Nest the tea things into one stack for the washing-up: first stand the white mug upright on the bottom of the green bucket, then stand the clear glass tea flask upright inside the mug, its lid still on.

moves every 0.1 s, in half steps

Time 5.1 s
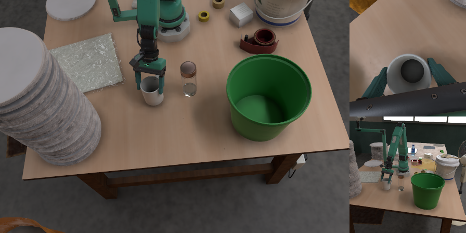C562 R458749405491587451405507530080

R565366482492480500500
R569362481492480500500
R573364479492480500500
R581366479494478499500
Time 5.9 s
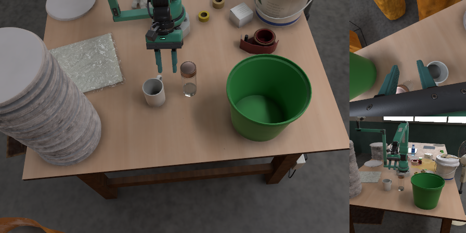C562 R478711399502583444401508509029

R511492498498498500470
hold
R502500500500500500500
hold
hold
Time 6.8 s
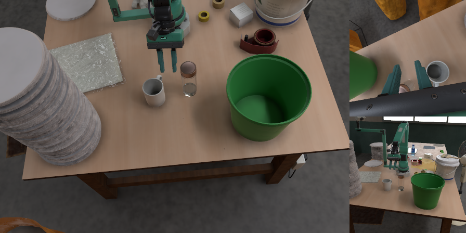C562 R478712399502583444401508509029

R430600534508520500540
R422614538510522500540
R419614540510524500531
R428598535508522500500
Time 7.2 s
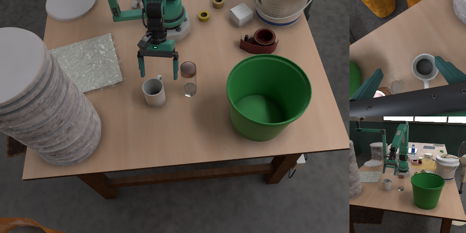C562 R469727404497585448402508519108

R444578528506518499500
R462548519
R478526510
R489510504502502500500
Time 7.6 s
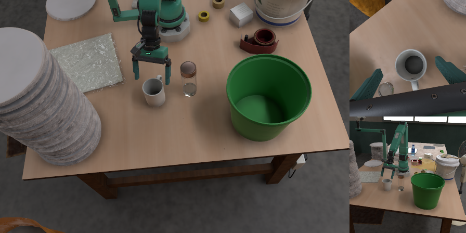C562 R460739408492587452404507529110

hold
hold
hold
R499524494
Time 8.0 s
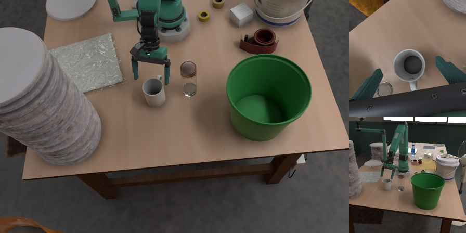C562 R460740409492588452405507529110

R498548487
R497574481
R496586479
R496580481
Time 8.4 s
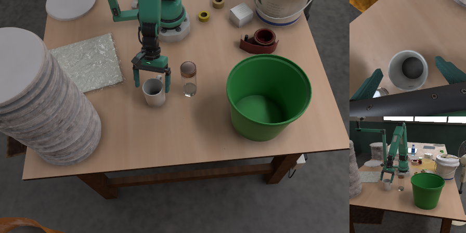C562 R459751406492588453405507529110

R497564485
R498540489
hold
hold
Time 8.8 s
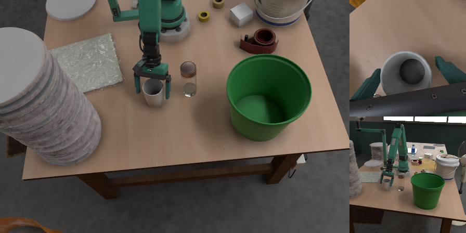C562 R459757404492588452405507529110

hold
hold
R500500500500500500460
R500500500500500500460
R500500500500500500460
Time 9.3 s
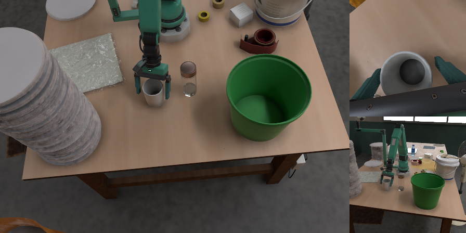C562 R459757404492588452405507529108

R500500500500500500460
R500500502500500500460
R502502500500500500490
R502496500500500500490
R502474500500500500490
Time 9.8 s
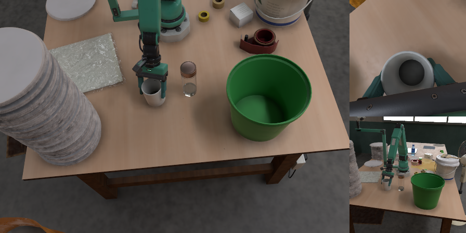C562 R458757404492587452404507529077

R504442499498500500500
R509404496496498499500
R515374495496496501500
R528360491496492501500
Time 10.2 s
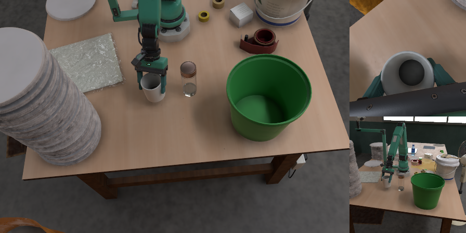C562 R460746404492587451404507528077

R543354488496488501500
R562360483496482501500
R577368480494478501500
R594380475494474499500
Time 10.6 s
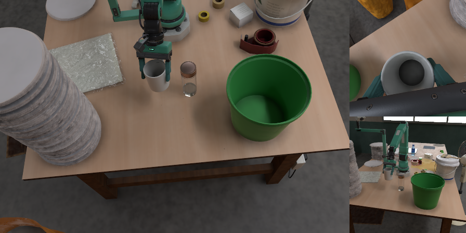C562 R466726402495586449403507521077

R609390472496470499500
R620400470496468499500
R628408467496466499500
R633416466496466499500
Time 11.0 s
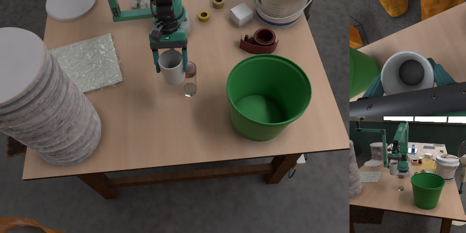C562 R484708397505585447400508504077

R637422465496466499500
R641430466496466499500
R647440465496466499500
R651454464496468497500
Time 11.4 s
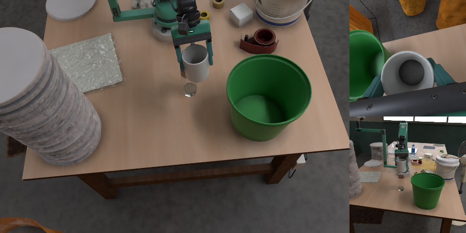C562 R504696391514584447401508486077

R654468462496470497500
R656482463496470497500
R656494463496472497500
R654506462496474497500
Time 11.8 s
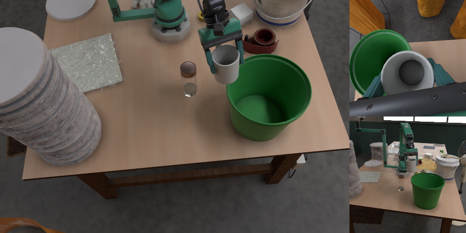C562 R527692385523583449405508470077

R647516465498476498500
R626520471498480500500
R598518478498484500500
R564514486
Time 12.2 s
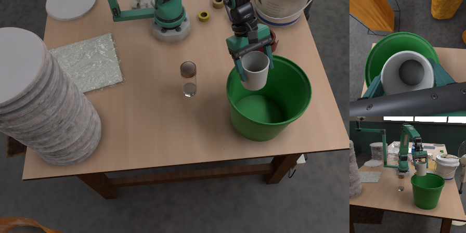C562 R547694380529582451409508459077

hold
hold
hold
hold
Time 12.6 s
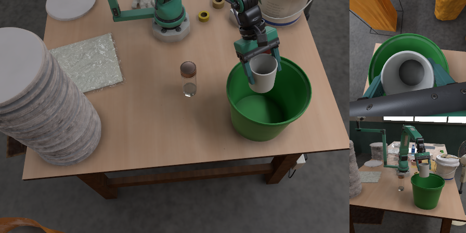C562 R551695379531582451410508457077

hold
R513520496504498503500
R528546493506496503500
R545576490509494506500
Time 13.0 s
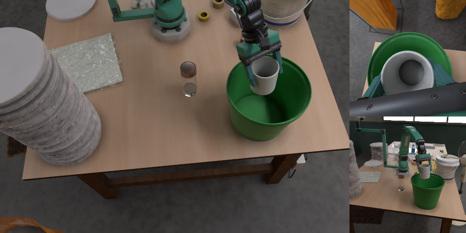C562 R554699378530583453410508456077

R553596488511494506500
R553612488511494506500
R547620491509494506500
R534624494
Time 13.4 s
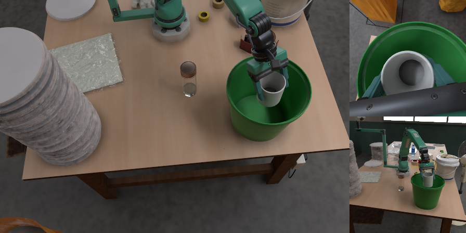C562 R562717376529587459411507454077

R521624498504496503500
R510624500
R504624501
R500624500
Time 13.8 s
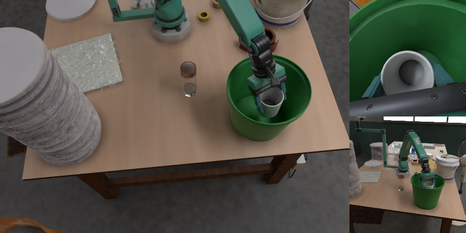C562 R564736376528587460412507453077

R500618502
R498604502
R500584502
R500558502
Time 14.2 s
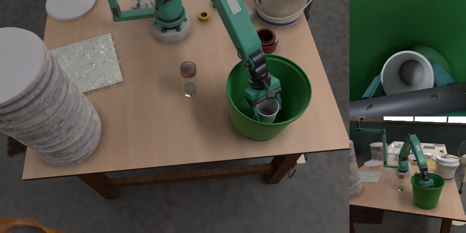C562 R563751376528587460412507453077

R500536500
R500520500
R500512500502500500532
hold
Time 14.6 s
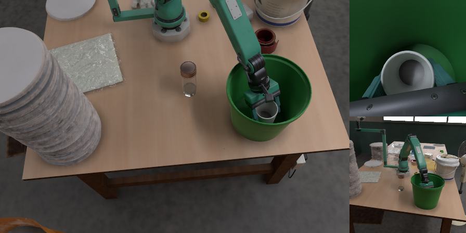C562 R564756376528587460412507453083

hold
hold
R500502500500500500500
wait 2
R495474503
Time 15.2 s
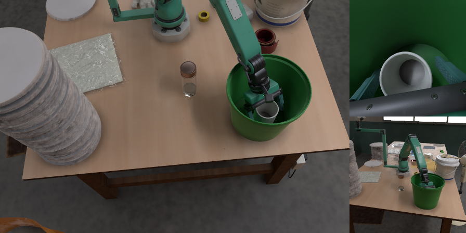C562 R564756376528587460412507453109

R491444506498500500500
R484404507496502497500
R479382512496502497500
R473366515496502497500
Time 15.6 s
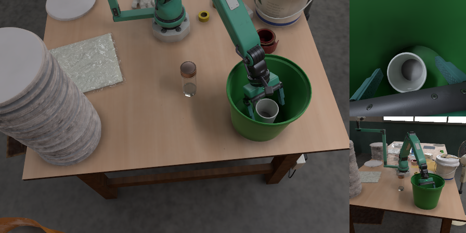C562 R562745377529587459412507454109

R466360520496504497500
R454360526496504497500
R445366532496506497500
R429378541496508497500
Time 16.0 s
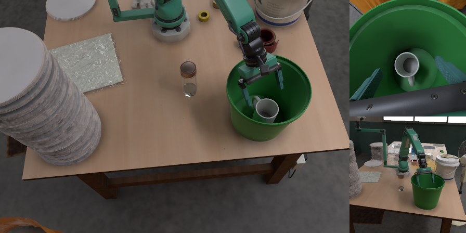C562 R557726380529585457411508455109

R413394549496510497500
R397422560498512500500
R383450567498514500500
R377482570500516500500
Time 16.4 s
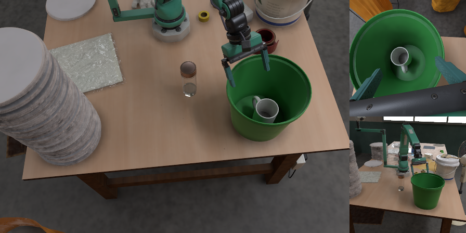C562 R541709390528584454409508460109

R372506573500518500500
R370526573502520500500
R370536573502520502500
R370542571502522502500
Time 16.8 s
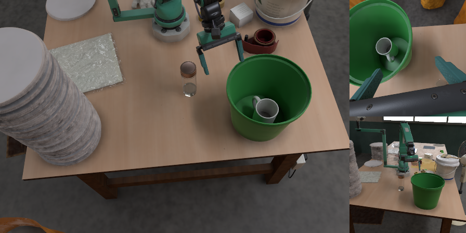C562 R522711401523584451405508470109

R370546571502524502500
R375550570502526500500
R381552567502528500500
R400548554502524500500
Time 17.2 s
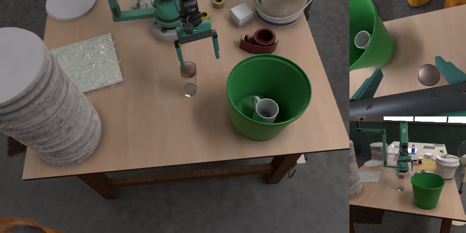C562 R503718412516584449402508483109

R421540542502520500500
R448526525
R471516513
hold
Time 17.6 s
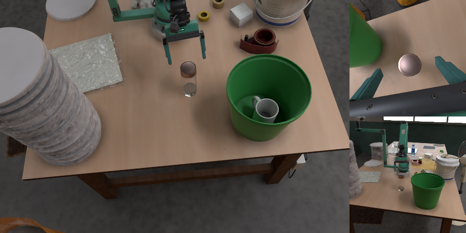C562 R493723418512585448401508491109

hold
hold
R498500500500500500500
hold
hold
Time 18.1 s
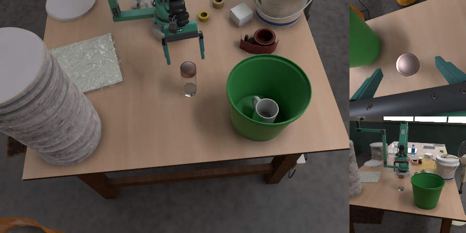C562 R492723418511585448401508492109

R501518496
R502538490
R503564482
R504578478
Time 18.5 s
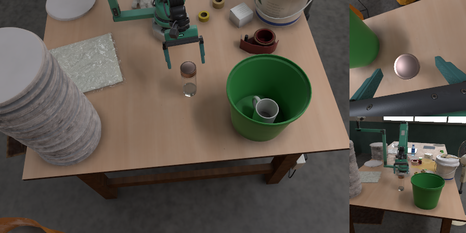C562 R493730416511585448401508492109

R504584476
R504580478
R503566482
R503550486
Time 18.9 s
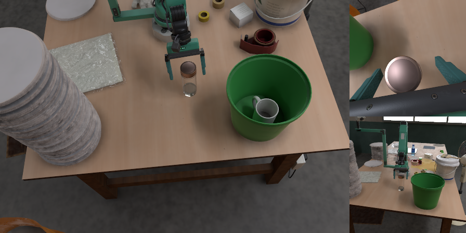C562 R493740413511585448401508492109

R500530492
hold
hold
R500502500
